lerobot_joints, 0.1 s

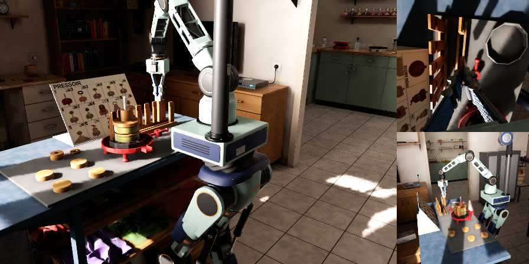R joints 1 37 -28 91 19 57 35, 535 -189 986, 1 -1 -100, -94 -35 -1, 7. Torso joints 382. Base. Camera -650 911 1363, 61 -72 -33, -76 -65 1
{"j1.pos": 0.9, "j2.pos": 36.5, "j3.pos": -27.7, "j4.pos": 90.9, "j5.pos": 19.2, "j6.pos": 56.6, "j7.pos": 35.0, "grip.pos": 5, "t1.pos": 381.9, "forward.pos": 0.0, "left.pos": 0.0, "turn_left.pos": 0.0}

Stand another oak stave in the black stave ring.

{"j1.pos": -1.0, "j2.pos": 31.4, "j3.pos": -23.2, "j4.pos": 96.2, "j5.pos": 14.4, "j6.pos": 55.2, "j7.pos": 21.2, "grip.pos": 0, "t1.pos": 381.9, "forward.pos": -0.1, "left.pos": 0.1, "turn_left.pos": 0.0}
